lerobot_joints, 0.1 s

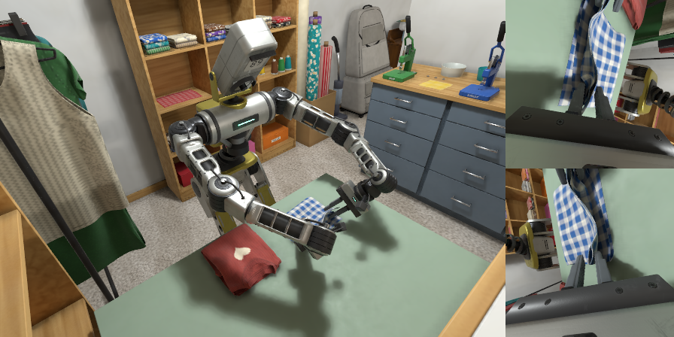R joints 79 9 -91 36 -57 105 -58, 475 -68 824, -61 34 -71, 77 8 -63, 20. L joints 69 23 -71 59 -68 101 -40, 457 87 821, -53 -46 -71, -77 -7 63, 20. Torso joints 323. Base. Camera 896 -527 1523, -68 47 -57, 60 79 -7
{"right_j1.pos": 79.5, "right_j2.pos": 9.5, "right_j3.pos": -90.7, "right_j4.pos": 36.2, "right_j5.pos": -56.8, "right_j6.pos": 105.2, "right_j7.pos": -58.0, "right_grip.pos": 18, "left_j1.pos": 69.0, "left_j2.pos": 23.1, "left_j3.pos": -70.7, "left_j4.pos": 58.5, "left_j5.pos": -68.3, "left_j6.pos": 100.8, "left_j7.pos": -39.6, "left_grip.pos": 18, "t1.pos": 323.2, "forward.pos": 0.0, "left.pos": 0.0, "turn_left.pos": 0.0}

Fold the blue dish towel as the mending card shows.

{"right_j1.pos": 79.9, "right_j2.pos": 10.9, "right_j3.pos": -90.4, "right_j4.pos": 39.1, "right_j5.pos": -57.4, "right_j6.pos": 102.9, "right_j7.pos": -57.8, "right_grip.pos": 18, "left_j1.pos": 69.5, "left_j2.pos": 23.6, "left_j3.pos": -70.8, "left_j4.pos": 59.9, "left_j5.pos": -69.6, "left_j6.pos": 99.4, "left_j7.pos": -39.7, "left_grip.pos": 18, "t1.pos": 323.2, "forward.pos": -0.1, "left.pos": 0.0, "turn_left.pos": 0.0}
